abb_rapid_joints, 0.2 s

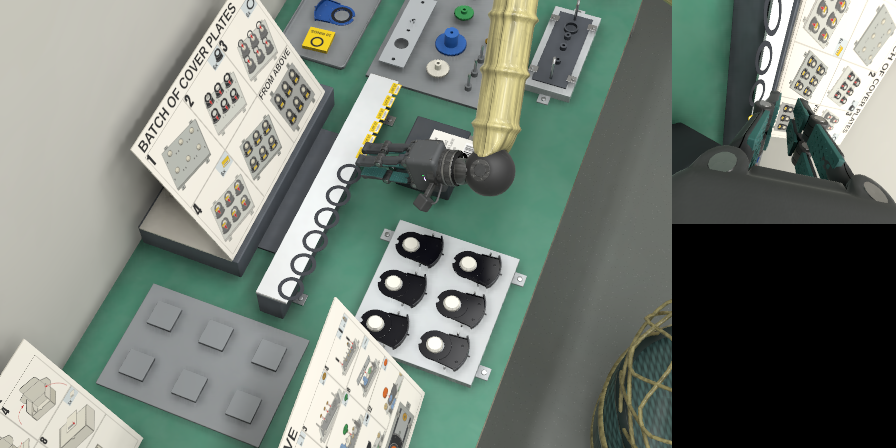R joints 118 36 41 124 26 86 39, 788 -238 135, 85 -39 -34, 31 -15 94, 20. Torso joints 579. Base. Camera 828 912 1716, 2 -54 -84, -100 3 -4
MoveAbsJ [118.0,36.2,41.3,123.6,26.2,86.3,39.3], vmax, fine, tool0;
g_MoveTo 19.7;
Set_torso [579.1];
Set_base [0.0,0.0,0.0];

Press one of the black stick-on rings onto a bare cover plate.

! wait
